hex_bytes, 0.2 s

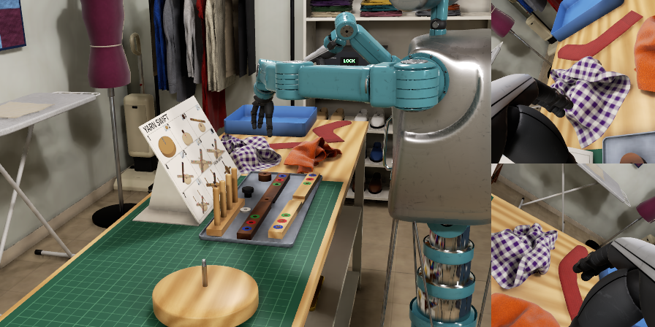R 216 348 1944, 0 100 0, -77 0 63, 96, tips 15 -12 123, 21 106 124, 4 106 125. L 44 454 1801, 0 100 0, 29 0 -96, 96, tips 15 12 123, 21 -106 124, 4 -106 125. Base. Camera 624, -1 30 95, 100 3 0

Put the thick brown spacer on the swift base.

80080080080080080000080080080080080080080080080080C8058818028007D60008007C080D80084080D800846800800800800
